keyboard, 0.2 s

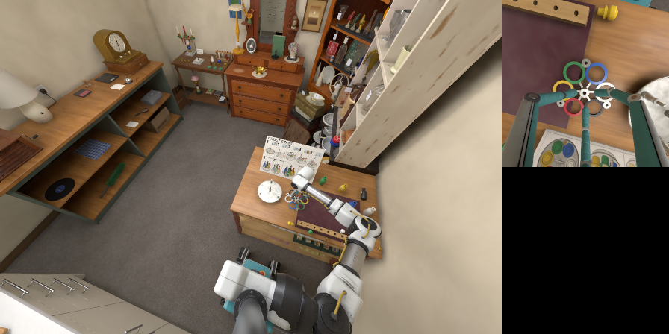R 325 1106 474, 6 100 -2, -82 7 56, 38, tips 0 -26 199, 22 13 199, -21 13 199. Base. Camera 1972, 0 84 55, 100 0 0

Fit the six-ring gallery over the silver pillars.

> d1 f9 x1 thumb 0 1 0 index -1 -1 0
